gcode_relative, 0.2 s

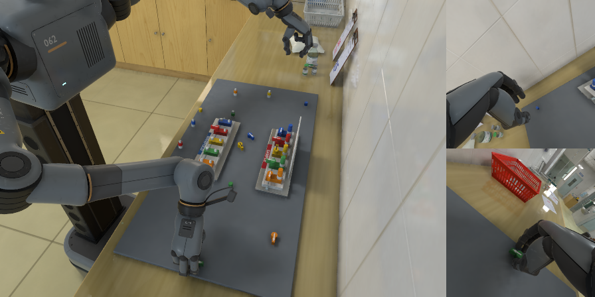R 577 -243 28, 0 0 -100, 19 -98 0, 22, tips 16 28 123, 25 66 124, 6 66 124, -13 40 67. L 607 503 250, 0 0 -100, -98 -21 0, 30, tips 17 -24 123, 26 -70 125, 6 -70 125, -13 -40 67. Base. Camera 786 -546 755, -29 66 -69, 92 40 0

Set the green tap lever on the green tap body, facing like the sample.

T1 G91 G1 X0.4 Y0.8 Z-0.4 A0.0 B0.0 C0.0 S15.1
T1 M100 (thumb) 0.1 3.0 0.0
T1 M100 (index) -0.3 -3.3 0.0
T1 M100 (middle) 0.0 -3.3 0.0
T2 G91 G1 X0.0 Y0.0 Z0.0 A0.0 B0.0 C0.0 S30.1
